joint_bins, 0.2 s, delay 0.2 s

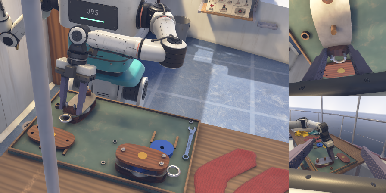R joints -4 41 80 138 -45 89 -5, 252 -279 332, 60 80 -7, 79 -60 -7, 128. L joints 91 24 -86 111 -104 90 -101, 454 44 61, 30 -4 -95, 12 99 0, 55. Torso joints 296. Base. Camera 1278 471 770, -80 -17 -58, -26 96 8

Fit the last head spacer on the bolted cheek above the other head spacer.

128 128 128 128 128 128 128 255 128 128 128 128 128 128 128 135 128 128 128 128
